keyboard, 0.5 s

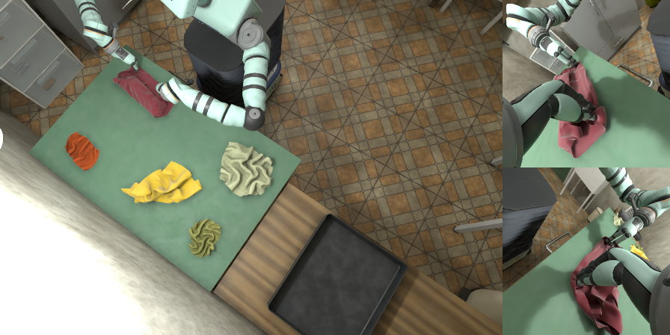R -497 1226 742, 0 100 0, 82 0 -57, 0, tips 12 36 105, 19 43 106, 4 42 106. L -350 1224 608, 0 100 0, 82 0 -57, 0, tips 11 -34 106, 18 -41 105, 3 -40 106. Base. Camera 1245, -1 97 25, 100 1 0

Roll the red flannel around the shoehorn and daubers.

R> a2 r8 s1 L> r8 s2
